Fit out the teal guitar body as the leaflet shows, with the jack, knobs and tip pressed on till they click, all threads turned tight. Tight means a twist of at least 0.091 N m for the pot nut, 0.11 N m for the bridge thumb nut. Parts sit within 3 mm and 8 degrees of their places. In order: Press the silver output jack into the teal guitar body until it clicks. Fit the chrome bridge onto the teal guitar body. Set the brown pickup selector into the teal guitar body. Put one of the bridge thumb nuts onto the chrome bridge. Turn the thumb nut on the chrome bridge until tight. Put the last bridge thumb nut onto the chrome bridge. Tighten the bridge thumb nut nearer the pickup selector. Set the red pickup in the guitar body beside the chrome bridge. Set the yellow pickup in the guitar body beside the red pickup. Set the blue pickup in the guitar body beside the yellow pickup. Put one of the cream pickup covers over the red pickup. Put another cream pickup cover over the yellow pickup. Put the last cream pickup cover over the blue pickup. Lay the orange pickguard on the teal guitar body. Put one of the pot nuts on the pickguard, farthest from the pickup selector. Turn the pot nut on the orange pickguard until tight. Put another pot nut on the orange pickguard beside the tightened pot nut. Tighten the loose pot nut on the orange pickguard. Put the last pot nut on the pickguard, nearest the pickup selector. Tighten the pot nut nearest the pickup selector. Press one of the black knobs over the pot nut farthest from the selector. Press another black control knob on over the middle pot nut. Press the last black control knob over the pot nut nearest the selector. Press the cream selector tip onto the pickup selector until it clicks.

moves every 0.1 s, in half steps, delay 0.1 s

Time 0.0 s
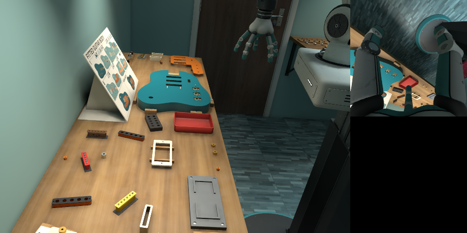C529 R594588564500600500483500401159t500410647i585472647m553573647r447573647l415472647e623452500

hold
B501498501
B502493502
B504485504
R500500504 B507477507
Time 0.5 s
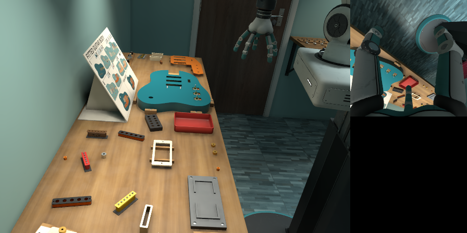C529 R594588566500600500484500401159t500410647i585472647m553573647r447573647l415472647e622452503

B510470509
B512463511
B513457513
B515452515
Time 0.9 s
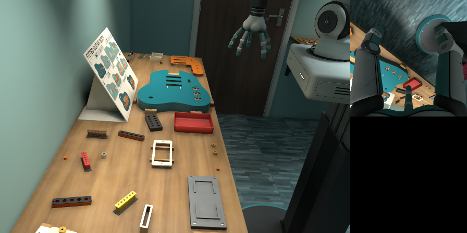C529 R589588578500600500486500401159t500410647i585472647m553573647r447573647l415472647e620452513

R501500502 B517447516
B518442517
B520437519
B521434520
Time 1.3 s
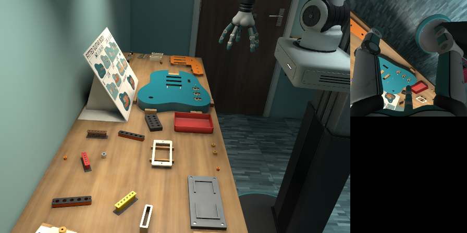C529 R580588599500600500491500400159t500410647i585472647m553573647r447573647l415472647e615452534

B522432520
B522431521
B522431521
B522431521
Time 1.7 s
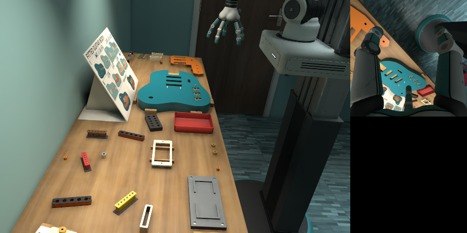C529 R566588629500600500498500400159t500410647i585472647m553573647r447573647l415472647e604452569

B522431521
B521433520
B520436519
B520440518
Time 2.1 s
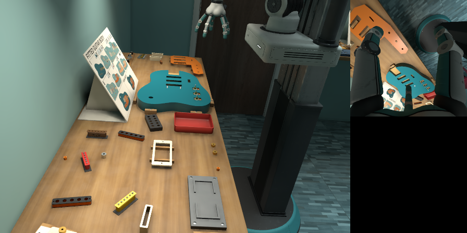C529 R553589653500600500504500400159t500410647i585472647m553573647r447573647l415472647e594452596

B518444517
B516448516
B515454514
B513460512
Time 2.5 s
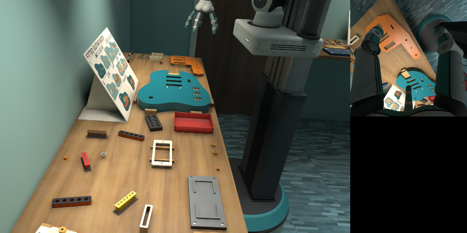C529 R540589672500600500509500400159t500410647i585472647m553573647r447573647l415472647e584452616

B510467510
B508473508
B506481506
B504488504
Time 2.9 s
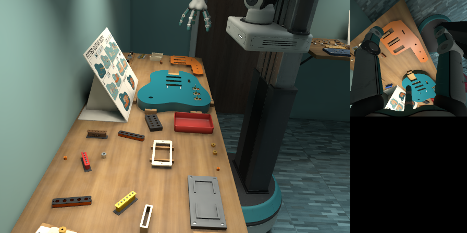C529 R534589681500600500511500401159t500410647i585472647m553573647r447573647l415472647e579452627

hold
hold
hold
hold
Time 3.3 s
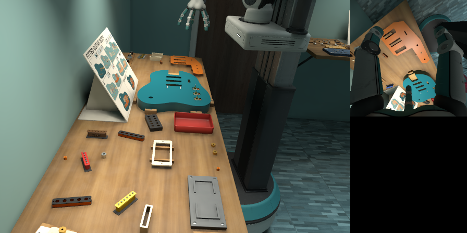C529 R533588682500600500512500401159t500410647i585472647m553573647r447573647l415472647e578452628

hold
hold
Ri502499499l498499499
Ri510497495l490497495
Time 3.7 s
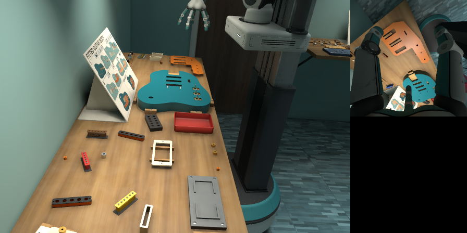C529 R533588682500600500512500401159t500410647i586472647m553573647r447573647l414472647e578452628

Ri519494489l481494489
Ri518494489l482494489
Ri516495489l484495489
Ri512496491l488496491
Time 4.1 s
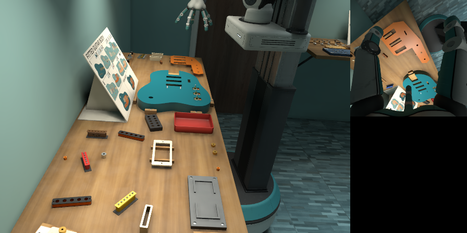C529 R533588682500600500512500401159t500410647i603466637m553573647r447573647l397466637e578452628

hold
hold
R500500500
R493502499t500504500m498497500r502497500
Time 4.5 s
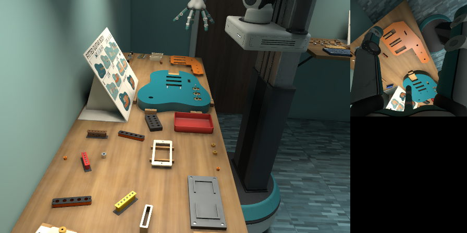C529 R533588682500600500512500401159t500410647i613463629m553573647r447573647l387463629e578452628

R481504499t500507500m496494500r504494500
R470506498500502500500t500510500m494492500r506492500
R461508499t500510500m494492500r506492500
R449512498500504500500t500509500m494492500r506492500
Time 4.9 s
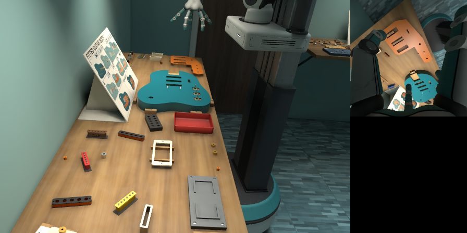C529 R527590682500600500511500401142t500421647i613463629m546564647r454564647l387463629e575454630

R440514499500506500500t500506500m494492500r506492500
R433516498500508500500t500505500m494491500r506491500
R428516498501508502500t500505500m494491500r506491500
R427518499501510502500t500507500m494491500r506491500
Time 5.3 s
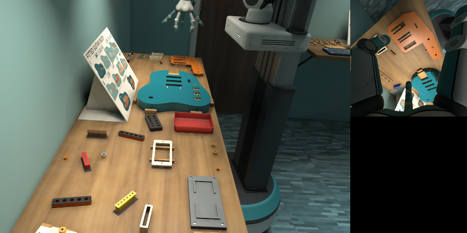C529 R513593681501600500506500400120t500429647i613463629m539554647r461554647l387463629e566458634

R427518499501510502500t500508500m493491500r507491500
R428516498498510501500t500508500m493491500r507491500
R428516498498512501500t500508500m493491500r507491500
R428516498501512502500t500508500m493491500r507491500
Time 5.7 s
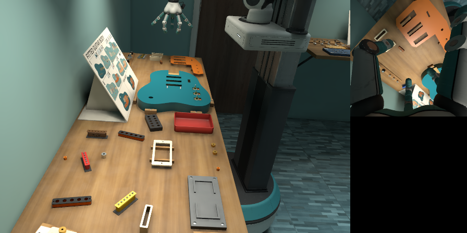C529 R499597681501600500499500400099t500438647i613463629m532544647r468544647l387463629e558462636

R428516498501512502500t500508500m493491497r507491497
R427516496501512502500t500508500m493490493r507490493
R427516499501512502500t500509500m493491489r507491489
R428516498501512502500t500510499m494491489r506491489
